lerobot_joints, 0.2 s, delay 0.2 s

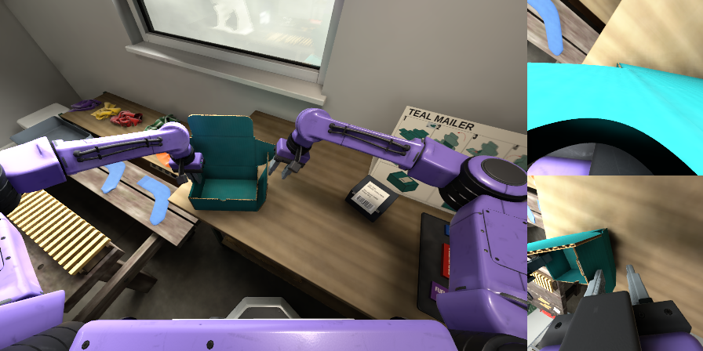R joints 92 36 86 94 -54 -81 80, 526 -46 139, 1 37 -93, -2 -93 -37, 41. L joints 110 46 55 97 -59 -77 65, 545 243 77, 8 -1 -100, -2 -100 0, 9. Torso joints 725. Base. Head 0 52. Camera 125 0 634, 62 0 -79, 0 -100 0
{"right_j1.pos": 92.3, "right_j2.pos": 35.9, "right_j3.pos": 85.8, "right_j4.pos": 94.2, "right_j5.pos": -53.7, "right_j6.pos": -80.6, "right_j7.pos": 80.1, "right_grip.pos": 43, "left_j1.pos": 110.1, "left_j2.pos": 46.4, "left_j3.pos": 54.9, "left_j4.pos": 96.5, "left_j5.pos": -59.4, "left_j6.pos": -77.1, "left_j7.pos": 65.3, "left_grip.pos": 10, "t1.pos": 725.1, "forward.pos": 0.0, "left.pos": 0.0, "turn_left.pos": 0.0, "pan.pos": -0.1, "tilt.pos": 52.0}

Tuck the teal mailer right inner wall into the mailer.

{"right_j1.pos": 91.3, "right_j2.pos": 23.6, "right_j3.pos": 84.1, "right_j4.pos": 86.8, "right_j5.pos": -57.0, "right_j6.pos": -78.8, "right_j7.pos": 84.6, "right_grip.pos": 84, "left_j1.pos": 109.9, "left_j2.pos": 46.4, "left_j3.pos": 54.9, "left_j4.pos": 96.4, "left_j5.pos": -59.4, "left_j6.pos": -76.9, "left_j7.pos": 65.3, "left_grip.pos": 9, "t1.pos": 726.9, "forward.pos": 0.0, "left.pos": 0.0, "turn_left.pos": 0.0, "pan.pos": 0.0, "tilt.pos": 52.0}
